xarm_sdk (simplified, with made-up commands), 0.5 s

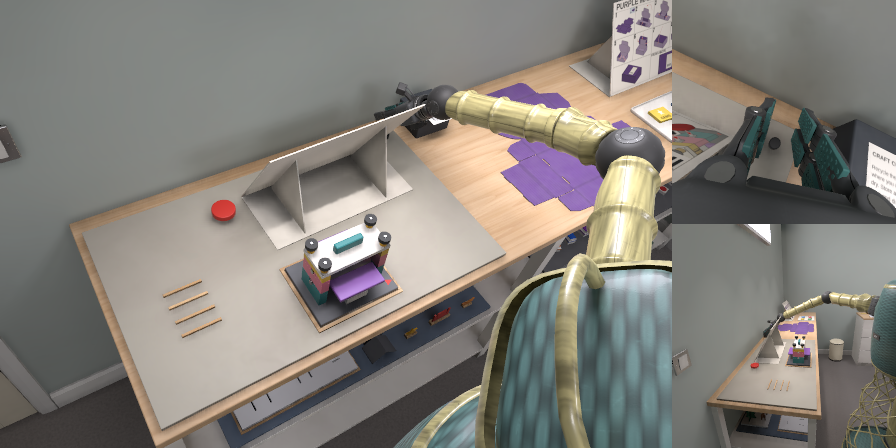R 897 -731 80, 71 2 -71, 2 -100 0, 33. Base. Camera 130 248 1097, 43 -46 -78, -65 -76 10
arm.set_servo_cartesian([896.5, -731.2, 79.7, -179.9, -45.0, 1.3])
arm.set_gripper_position(253)
base.move(0.0, 0.0, 0.0)

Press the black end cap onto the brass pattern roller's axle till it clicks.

arm.set_servo_cartesian([893.1, -729.6, 52.1, -180.3, -45.3, 1.2])
